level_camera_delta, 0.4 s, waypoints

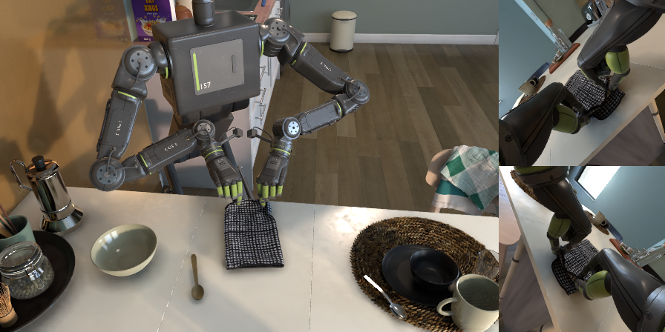R -70 776 923, 13 97 -22, 49 -25 -84, 0, tips 16 42 122, 17 54 124, 7 45 63, -10 43 56, -22 42 51. L 15 776 917, -9 98 -20, 38 21 90, 0, tips 15 -36 125, 16 -54 126, 6 -44 66, -10 -40 59, -21 -40 53. Camera 814, -2 58 82, 100 4 0

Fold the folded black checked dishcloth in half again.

R500481489500500500500t503530484i506470483m500499501r500500500l500500500 L500482489500501500501t505462479i509539476m500499496r499498497l500499497
